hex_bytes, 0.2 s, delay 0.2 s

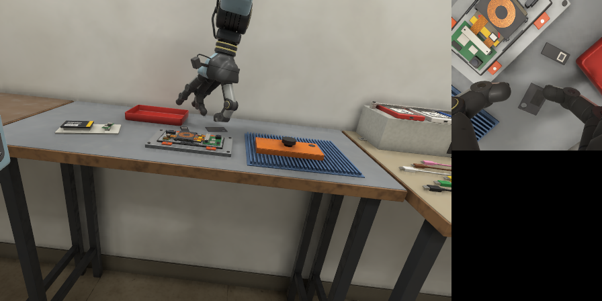R -27 204 756, -15 99 -9, -65 -3 76, 43, tips 0 -34 158, 30 124 157, 0 32 160, -30 124 157. Camera 254, 4 37 93, 100 -10 0

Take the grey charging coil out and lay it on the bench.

97F7DF845892811544B6C800800800800800800800800800800800800
